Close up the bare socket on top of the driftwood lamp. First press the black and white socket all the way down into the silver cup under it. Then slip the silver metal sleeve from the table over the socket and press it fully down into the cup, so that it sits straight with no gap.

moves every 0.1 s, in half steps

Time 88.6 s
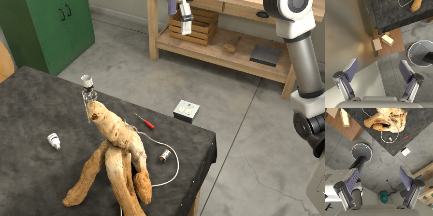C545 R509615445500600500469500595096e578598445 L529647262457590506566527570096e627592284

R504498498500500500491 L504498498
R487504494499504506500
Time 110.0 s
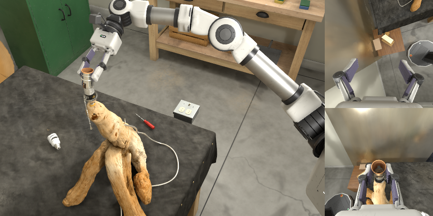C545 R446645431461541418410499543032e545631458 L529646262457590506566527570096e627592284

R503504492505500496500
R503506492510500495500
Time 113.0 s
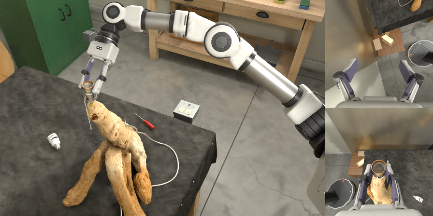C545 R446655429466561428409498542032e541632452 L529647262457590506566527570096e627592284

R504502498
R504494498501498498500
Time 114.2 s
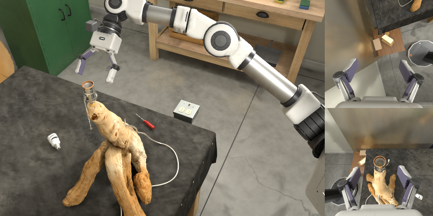C545 R449650435468562428409500541091e542632454 L528647262457590506566526570096e628592284

R575456547
R583460537
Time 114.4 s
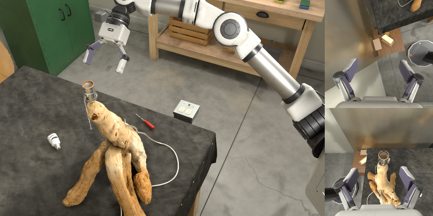C545 R456646440468561428409500541096e548627459 L529647262457590506566526570096e628592284

R572470524
R553482514
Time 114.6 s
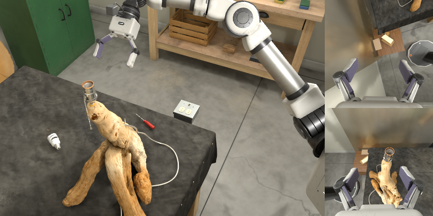C545 R463643442467561428409500541096e556623465 L529646262457590506566527570096e628592284

R527492505
hold
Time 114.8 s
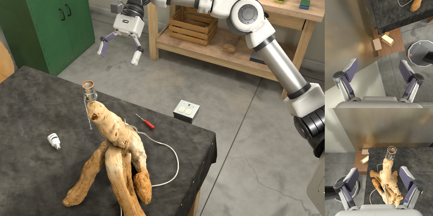C545 R465642443467561428409500541096e559622467 L529647262457590506566527570096e627592284

hold
R504498498
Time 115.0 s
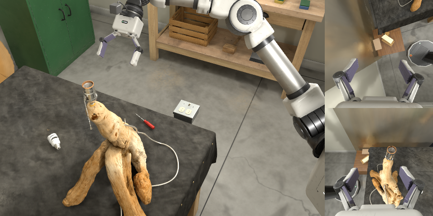C545 R464643443468562428409500541096e559622467 L528647262457590506566526570096e627592284

hold
hold
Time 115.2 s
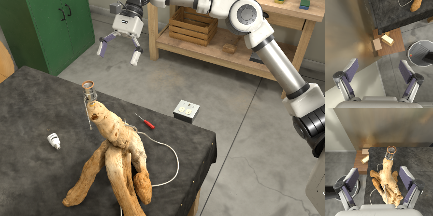C545 R464643443468562428409500541096e559622467 L529647262457590506566527570096e627592284

hold
R506496499
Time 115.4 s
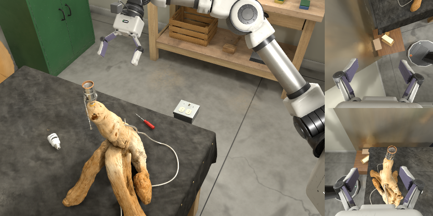C545 R465642443468562428409500541096e559622467 L529646262457590506566527570096e627592284

R506496499
hold
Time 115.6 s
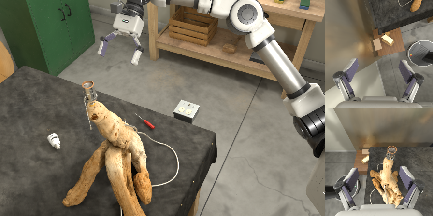C545 R465642443468562428409500541096e559622467 L529647262457590506566527570096e627592284

hold
hold
hold
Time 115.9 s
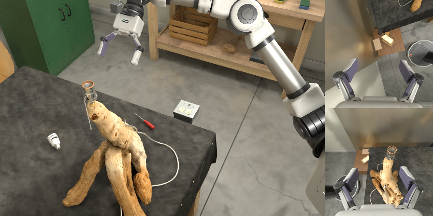C545 R465642443468562428409500541096e559622467 L529647262457590506566527570096e627592284

hold
hold
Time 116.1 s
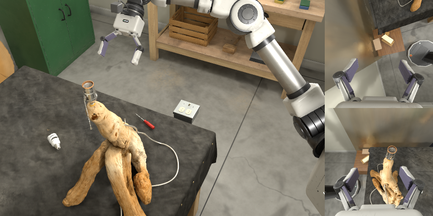C545 R465642443468562428409500541096e559622467 L529647262457590506566527570096e627592284

hold
hold
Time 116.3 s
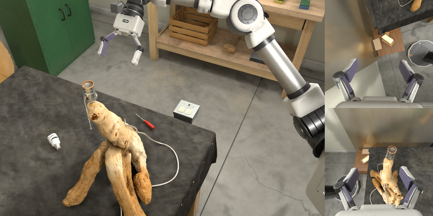C545 R465642443468562428409500541096e559622467 L529647262457590506566527570096e627592284

hold
hold
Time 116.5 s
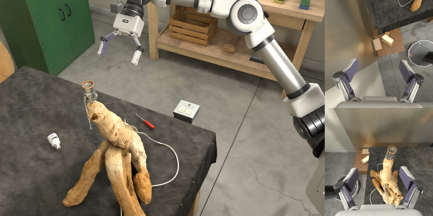C545 R465642443468562428409500541096e559622467 L529647262457590506566527570096e627592284

hold
hold
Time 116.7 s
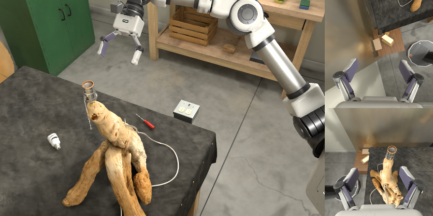C545 R465642443468562428409500541096e559622467 L529647262457590506566527570096e627592284

done
